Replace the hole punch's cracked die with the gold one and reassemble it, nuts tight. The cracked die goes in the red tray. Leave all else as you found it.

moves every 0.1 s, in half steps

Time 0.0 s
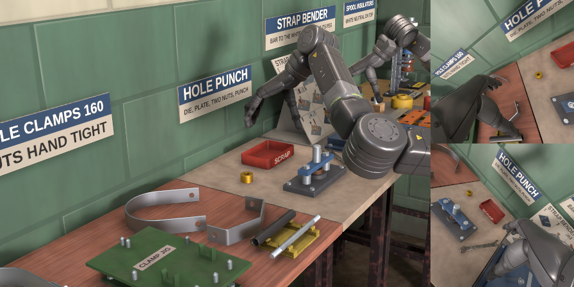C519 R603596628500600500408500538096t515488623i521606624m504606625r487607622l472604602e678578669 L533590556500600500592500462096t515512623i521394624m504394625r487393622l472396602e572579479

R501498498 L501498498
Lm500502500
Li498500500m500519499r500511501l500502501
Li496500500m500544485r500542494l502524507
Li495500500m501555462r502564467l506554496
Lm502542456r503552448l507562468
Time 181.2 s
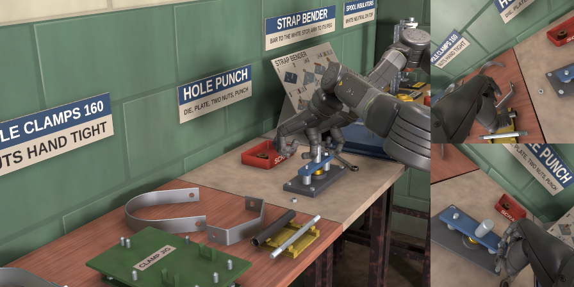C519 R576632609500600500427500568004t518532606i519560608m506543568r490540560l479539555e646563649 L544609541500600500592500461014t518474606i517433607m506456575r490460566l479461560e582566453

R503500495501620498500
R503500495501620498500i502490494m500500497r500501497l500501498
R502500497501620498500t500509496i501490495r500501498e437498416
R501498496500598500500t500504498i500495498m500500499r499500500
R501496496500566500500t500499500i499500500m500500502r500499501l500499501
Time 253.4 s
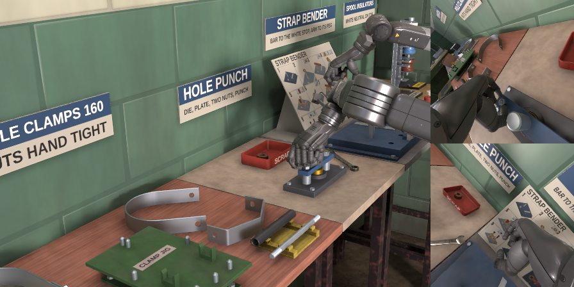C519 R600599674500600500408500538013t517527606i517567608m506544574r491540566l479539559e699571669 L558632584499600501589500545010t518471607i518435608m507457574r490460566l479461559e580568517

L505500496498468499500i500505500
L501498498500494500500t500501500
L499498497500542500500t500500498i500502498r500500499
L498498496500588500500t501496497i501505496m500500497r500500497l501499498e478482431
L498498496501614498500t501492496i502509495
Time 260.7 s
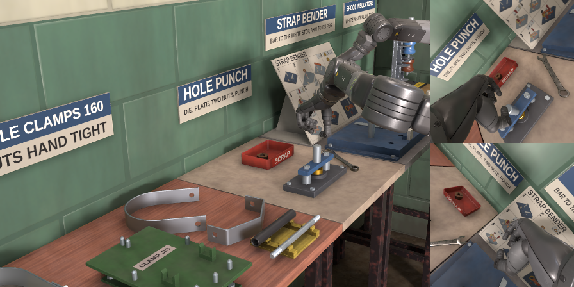C519 R600599673500600500408500538013t517527606i517567608m506544574r491540566l479539559e697563688 L567614600500600500557500418015t518474607i517432608m506456574r490460566l479461560e585564500

L530498541500460500500
L529496543502458501500
L528498542500458500500
L529498540500460500500e520470575
L530498541500460500500
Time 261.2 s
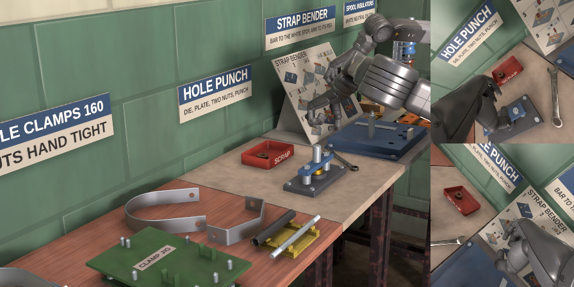C519 R600599673500600500408500538013t517527606i517567608m506544574r491540566l479539559e697563688 L574614611500600500582500443015t518474607i517432608m506456574r490460566l479461560e588557518

L530498541502458501500
L530498541500458500500
L529498540500460500500
L530498541500460500500
L530498541502460501500
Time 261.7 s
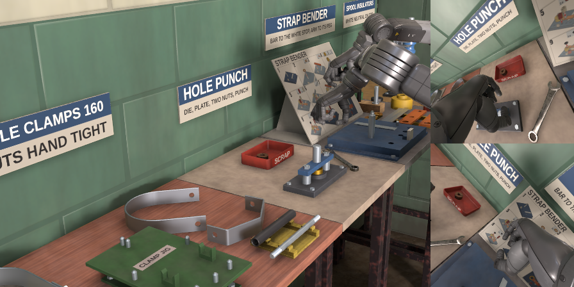C519 R600599673500600500408500538013t517527606i517567608m506544574r491540566l479539559e697563688 L581614621500600500596500472015t518474607i517432608m506456574r490460566l479461560e595554537

L530498541500460500500e529522581
L528498542500460500500e521544581
L528500542500460500500e521556581
L527502539502460501500e529550576
L528510535500464500500
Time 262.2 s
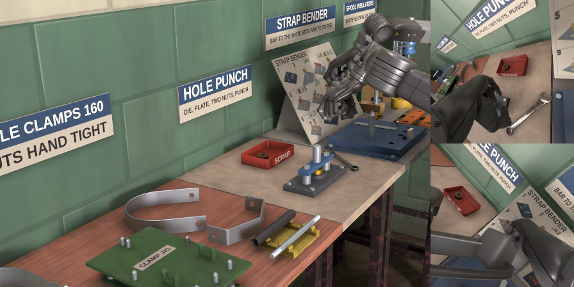C519 R600599673500600500408500538013t517527606i517567608m506544574r491540566l479539559e697563688 L589614633500600500599500511015t518474607i517432608m506456574r490460566l479461560e602563557

L523530527501472503500
L515548517499482504500e518550545
L507566507498490506500
L503570502498496506500e497560519
L501570498e492558512
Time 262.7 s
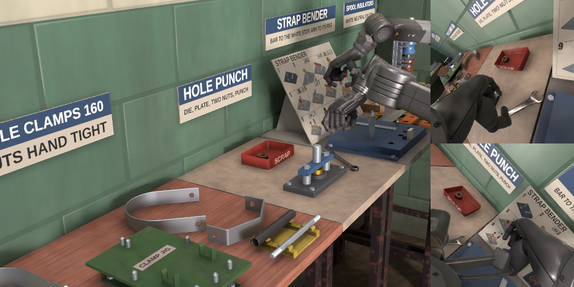C519 R600599673500600500408500538013t517527606i517567608m506544574r491540566l479539559e697563688 L592625638497600499597503526015t518474607i517432608m506456574r490460566l479461560e606574566

L504566498499500504500e492562509
L502554497499500504500e494558506
L504540498499500504500
L502522497
hold
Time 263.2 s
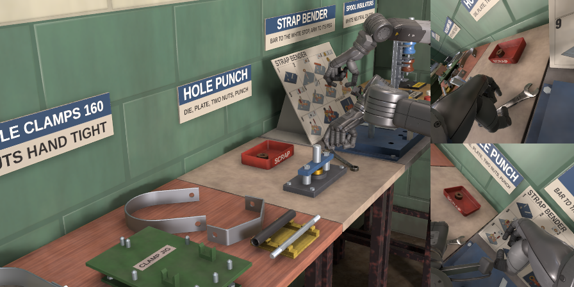C519 R600599673500600500408500538013t517527606i517567608m506544574r491540566l479539559e697563688 L592640638493600498596507526015t518474607i517432608m506456574r490460566l479461560e604586568

hold
hold
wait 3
L499508497
L498520499500502500500
L498526499
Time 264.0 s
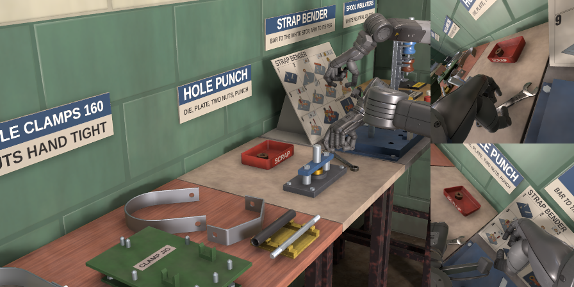C519 R600599673500600500408500538013t517527606i517567608m506544574r491540566l479539559e697563688 L592641638493600498596507526015t518474607i517432608m506456574r490460566l479461560e604587568

L499522497e499522502
L499516497e499524502
L499514497e500526500
L501510498
L502512497
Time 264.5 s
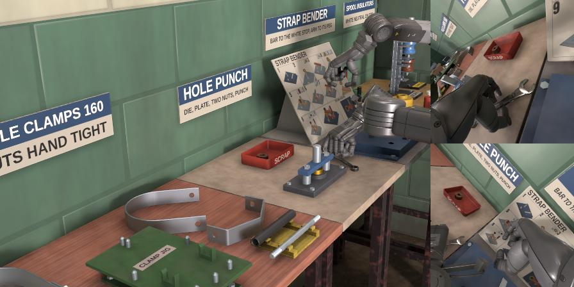C519 R600598673500600500408500538013t517527606i517567608m506544574r491540566l479539559e697563688 L591647638494600498597507525015t518474607i517432608m506456574r490460566l479461560e604592568

hold
hold
Lt500498501i500503500
Lt500496501i501506500
hold
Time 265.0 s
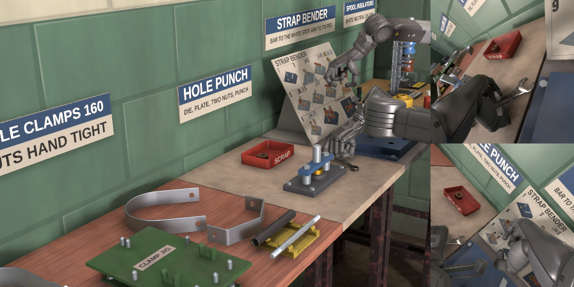C519 R600599673500600500408500538013t517527606i517567608m506544574r491540566l479539559e697563688 L592648638494600498597507525011t517472606i518436608m506456574r490460566l479461560e604593568

Li500506500
Lt500498500i500505499
Lt500498500
Lt500497501
Lt500500501i500501500
Lt501498499i501504498m500500499r500500499l500500499
Lt501497499i501505498m500500497r500500497l500500497
hold
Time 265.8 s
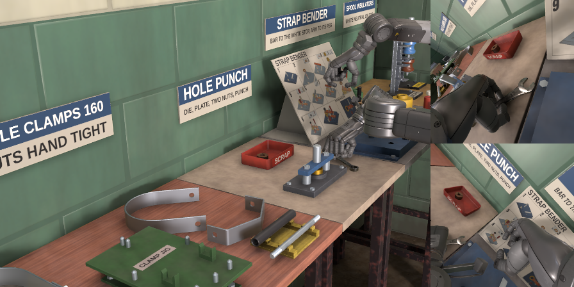C519 R600599673500600500408500538013t517527606i517567608m506544574r491540566l479539559e697563688 L591648638494600498597507525004t518468605i518441608m506457573r490460565l478461558e604593568

Lm500500497r500500497
Lm500500497r500499498l501499498
hold
Lr500499499
L499496497
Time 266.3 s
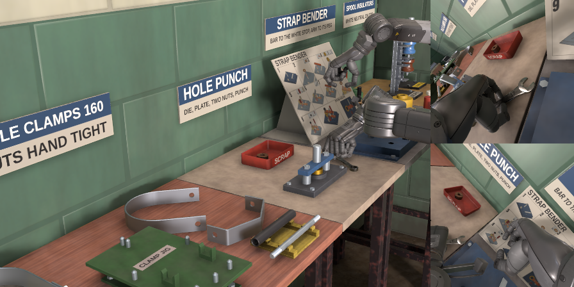C519 R600599673500600500408500538013t517527606i517567608m506544574r491540566l479539559e697563688 L591648638493600498597507525003t518467606i518441608m506457568r490459561l479460555e604593568

L499488497
L499482497
L502478497
L502478497
L502478497
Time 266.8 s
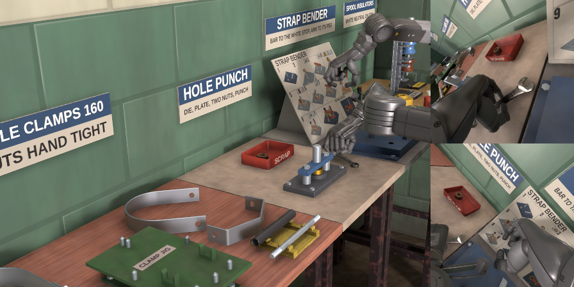C519 R600599673500600500408500538013t517527606i517567608m506544574r491540566l479539559e697563688 L591644638493600498597507525003t518467606i518441608m506457568r490459561l479460555e604591567

L501480498
L501480498
Lt499498498r500500499
L502492497
hold
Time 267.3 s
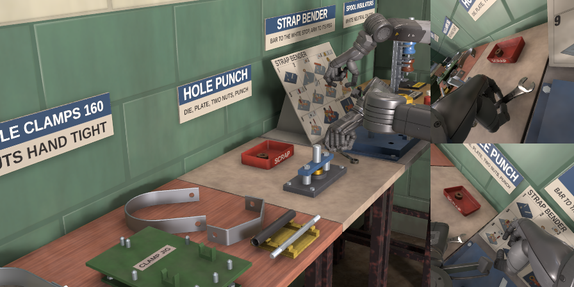C519 R600599673500600500408500538013t517527606i517567608m506544574r491540566l479539559e697563688 L591641638493600498597507525003t518467606i518441608m506457568r490459561l479460555e604589567

Li501505498
hold
L499494497
L499486497
L501474496500502500500m500500499r500499499l500500499
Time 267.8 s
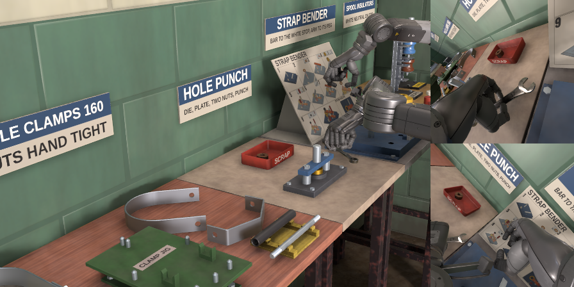C519 R600599673500600500408500538013t517527606i517567608m506544574r491540566l479539559e697563688 L591640638493600498597507525003t518467606i519441608m506457568r490459561l479460555e604589567

L499464494
L499456494502504501500
L496448495
L496442495500504500500e502464497
L497438493500504500500e503456495
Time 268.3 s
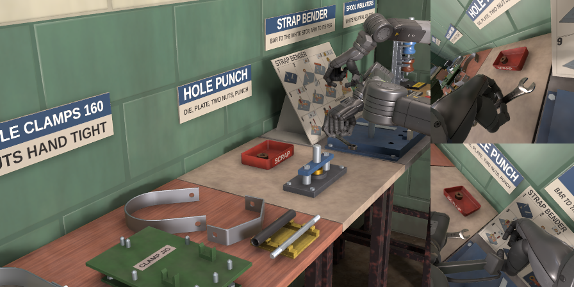C519 R600599673500600500408500538013t517527606i517567608m506544574r491540566l479539559e697563688 L590628637493600498597507522003t518467606i519441608m506457568r490458560l479460554e603583566

L497436493500506500500e504450491
L494436494501508498500m500499499e503450488
L487448491501512498500e495464482
L479468489501518498500e482480469
L474486485501526498500e472492463
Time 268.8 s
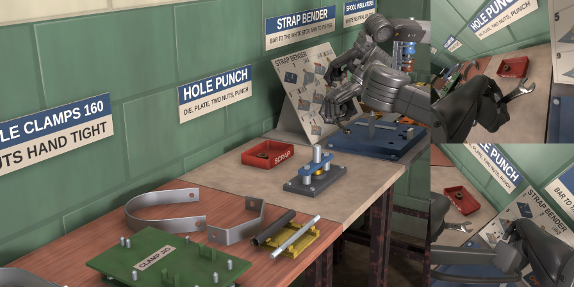C519 R600599673500600500408500538013t517527606i517567608m506544574r491540566l479539559e697563688 L588617636494600500599506513004t518467606i519441608m506456567r490458560l479460554e601573561

L468494484501530498500e468496458
L465496484502532497500
L463498483502536497500
L460496481502538497500
L457496482502540497500
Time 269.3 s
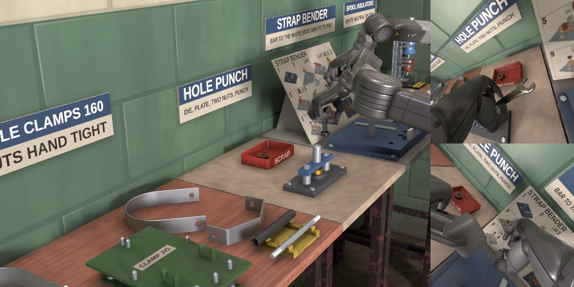C519 R600599673500600500408500538013t517527606i517567608m506544574r491540566l479539559e697563688 L579616633497600502599504484004t518467606i519441608m506456567r490458560l479460554e592573549

L455498481502540497500
L457498482502540497500
L456498479502540497500
L456496479501542496500
L457496474501542496500
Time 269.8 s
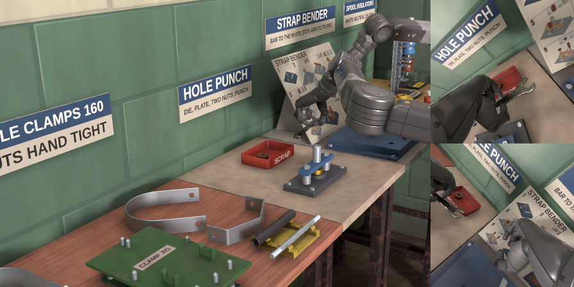C519 R600599673500600500408500538013t517527606i517567608m506544574r491540566l479539559e697563688 L566616628502600503585500447004t518467606i519441608m506456567r490458560l479460554e585578535

L458496473501540496500
L459496468502540497500
L457498463501542496500
L459498457499542497500
L461498453499540497500
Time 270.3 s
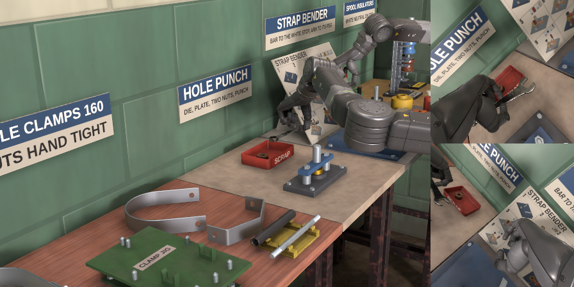C519 R600599673500600500408500538013t517527606i517567608m506544574r491540566l479539559e697563688 L557616620506600502564498423004t518467606i519441608m506456567r490458560l479460554e581583524

L462496452499540497500
L460496452498542496500
L461496453498542496500
L462498452498542496500
L462498452497540498500
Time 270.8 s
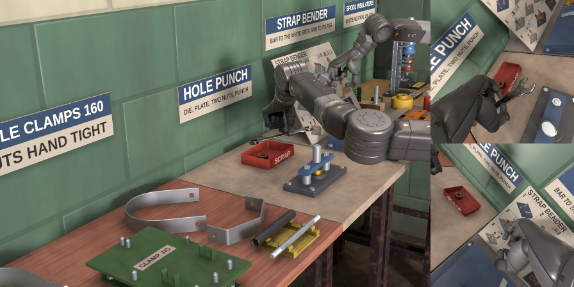C519 R600599673500600500408500538013t517527606i517567608m506544574r491540566l479539559e697563688 L547616609509600498533495406004t518467606i519441608m506456567r490458560l479460554e580588518

L461496451498542499500
L461498453498542499500
L464500453497540498500
L470516462496534499500
L480544472497524501500
